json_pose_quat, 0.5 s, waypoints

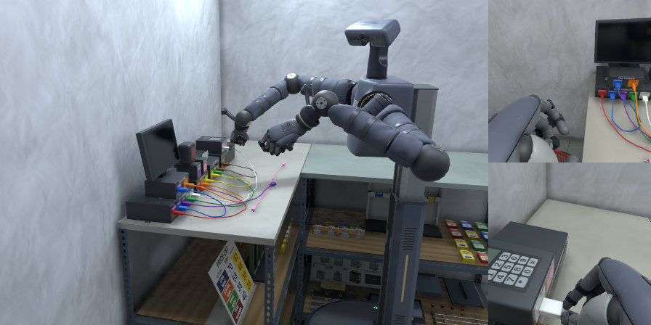R 629 -348 117, 46 -13 -88, -25 -97 0, 0, tips 11 40 123, 16 55 126, 7 44 65, -9 41 58, -21 40 52. L 393 361 291, 17 -47 -86, -94 -34 0, 15, tips 17 -26 106, 17 -69 108, 6 -43 74, -10 -40 66, -21 -40 59. Base. Camera 356 1632 636, 10 -95 -29, -99 -10 0
{"right": {"position": [0.629, -0.348, 0.117], "rotation": [0.034, 0.961, -0.124, 0.246], "gripper": 0.000, "thumb": [0.011, 0.040, 0.123], "index": [0.016, 0.055, 0.126], "middle": [0.007, 0.044, 0.065], "ring": [-0.009, 0.041, 0.058], "little": [-0.021, 0.040, 0.052]}, "left": {"position": [0.393, 0.361, 0.291], "rotation": [0.148, 0.790, -0.555, 0.215], "gripper": 0.015, "thumb": [0.017, -0.026, 0.106], "index": [0.017, -0.069, 0.108], "middle": [0.006, -0.043, 0.074], "ring": [-0.010, -0.040, 0.066], "little": [-0.021, -0.040, 0.059]}, "base": [0.000, 0.000, 0.000]}

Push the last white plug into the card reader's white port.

{"right": {"position": [0.633, -0.345, 0.117], "rotation": [0.030, 0.959, -0.118, 0.255], "gripper": 0.001, "thumb": [0.018, 0.062, 0.114], "index": [0.021, 0.028, 0.114], "middle": [0.007, 0.045, 0.063], "ring": [-0.010, 0.041, 0.057], "little": [-0.022, 0.042, 0.051]}, "left": {"position": [0.399, 0.361, 0.288], "rotation": [0.150, 0.790, -0.555, 0.212], "middle": [0.006, -0.043, 0.075]}, "base": [0.001, 0.000, 0.002]}
